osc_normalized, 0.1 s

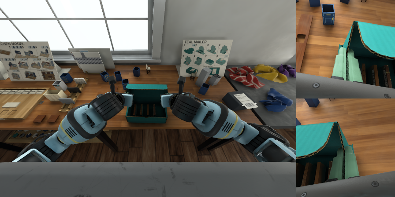R 511 -105 975, 80 8 -60, 12 -99 3, 2. L 515 116 974, 79 -7 -60, -11 -99 -3, 2. Base. Head 0 50. Camera 165 0 1361, 64 0 -77, 0 -100 0

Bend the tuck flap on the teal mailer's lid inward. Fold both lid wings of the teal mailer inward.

[-0.034, 0.014, -0.029, 0.028, -0.085, -0.079, 0.99, -0.030, -0.014, -0.029, -0.029, -0.092, 0.088, 1.00, 0.000, 0.000, 0.000, 0.000, 0.000]
